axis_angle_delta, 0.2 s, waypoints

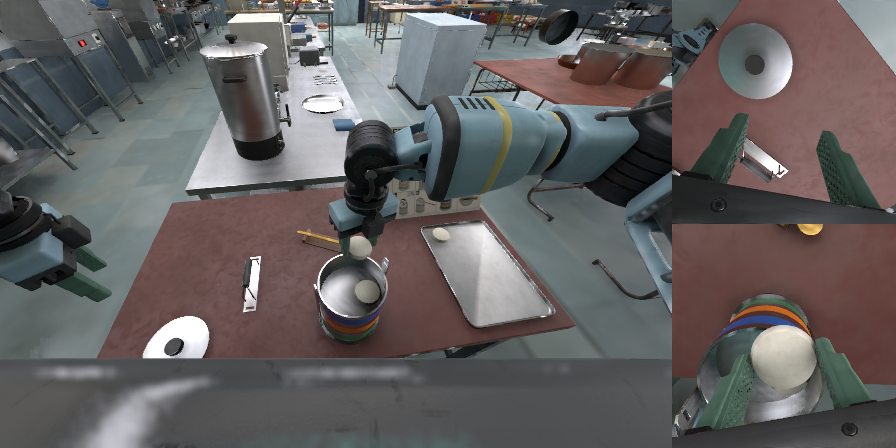R 405 -47 212, 0 0 -100, 41 -91 0, 53. L 311 399 247, 0 0 -100, 77 64 0, 60. Base. Head 0 49. Camera 132 0 587, 66 0 -75, 0 -100 0

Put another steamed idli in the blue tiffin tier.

right position: -2.2 2.4 0.0; rotation: 0.00 0.00 -1.00 1.0; gripper: 5.2
left position: 0.0 0.0 0.0
base: 0.0 0.0 0.0
head: 0.0 -0.1
